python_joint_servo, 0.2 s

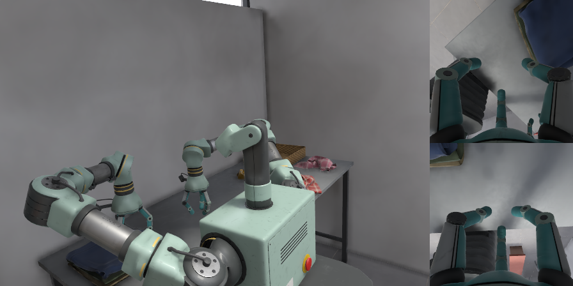R joints 124 45 -117 113 -98 96 -22, 440 -229 949, 0 0 -100, -59 -81 0, 41, tips 0 -28 147, 25 14 146, -24 14 147. L joints 119 24 -103 101 -96 102 36, 459 79 989, 0 0 -100, 100 -9 0, 80, tips 0 48 147, 42 -24 147, -42 -24 147. Torso joints 254. Base. Camera -343 607 1492, 61 -76 -24, -79 -61 -8
right.servo_j([2.171, 0.789, -2.039, 1.979, -1.703, 1.669, -0.386])
right.gripper.move(0.041)
right.move_thumb(0.000, -0.028, 0.147)
right.move_index(0.025, 0.014, 0.146)
right.move_middle(-0.024, 0.014, 0.147)
left.servo_j([2.076, 0.416, -1.799, 1.764, -1.680, 1.778, 0.635])
left.gripper.move(0.080)
left.move_thumb(0.000, 0.048, 0.147)
left.move_index(0.042, -0.024, 0.147)
left.move_middle(-0.042, -0.024, 0.147)
torso.move(0.254)
base.move(0.000, 0.000, 0.000)

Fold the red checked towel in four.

right.servo_j([2.171, 0.791, -2.039, 1.979, -1.703, 1.669, -0.388])
right.move_index(0.024, 0.014, 0.146)
right.move_middle(-0.025, 0.015, 0.147)
left.servo_j([2.076, 0.413, -1.799, 1.762, -1.680, 1.779, 0.636])
left.move_thumb(0.000, 0.049, 0.147)
left.move_index(0.041, -0.024, 0.147)
left.move_middle(-0.042, -0.025, 0.146)
base.move(0.000, -0.009, 0.000)
